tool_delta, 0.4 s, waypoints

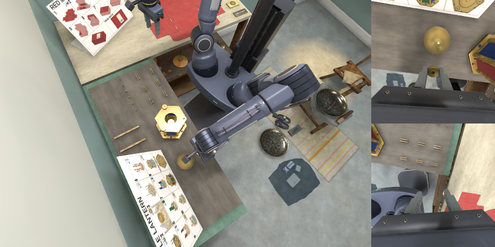R -119 604 679, 0 100 0, -71 0 71, 52. L 103 781 137, 0 100 -1, -54 1 84, 25. Base. Camera 908, 5 94 33, 100 -5 0

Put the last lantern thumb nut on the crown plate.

R500500500 L481611464499500447475 B500500500
